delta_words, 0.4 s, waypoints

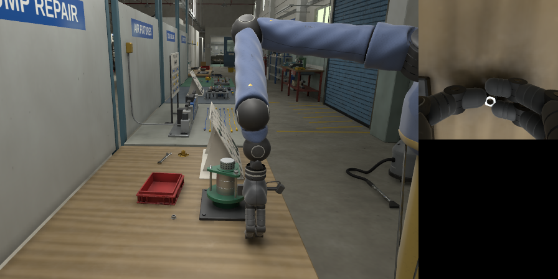R 134 530 853, 0 100 -1, -2 -1 -100, 2, tips 0 -14 159, 15 6 159, -15 15 161. Base. Camera 540, 0 27 96, 100 -1 0

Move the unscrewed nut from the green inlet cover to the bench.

R down 7 close 2t500503499i500500500m500495497 B500500500
